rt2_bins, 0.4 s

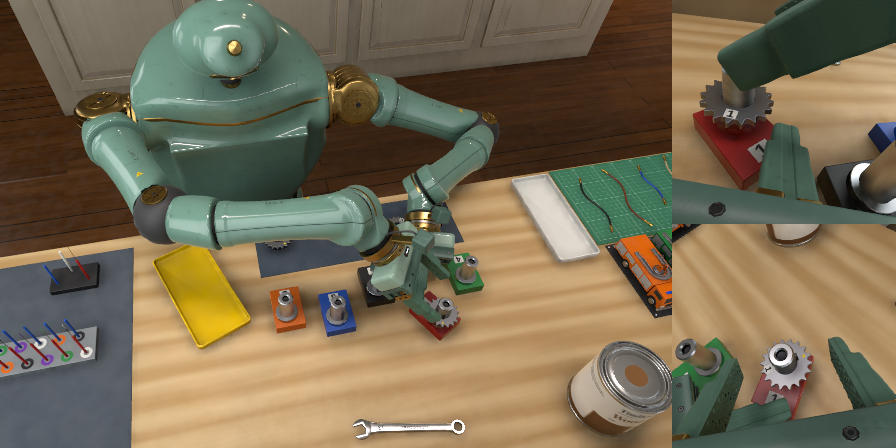R 623 268 102, 38 64 -67, 86 -52 0, 73. L 590 258 34, 87 -32 -36, -34 -94 0, 0. Camera 982 -11 805, -59 17 -79, 23 97 4

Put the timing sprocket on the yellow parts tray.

0 132 140 102 127 129 126 86 128 128 128 128 128 128 255
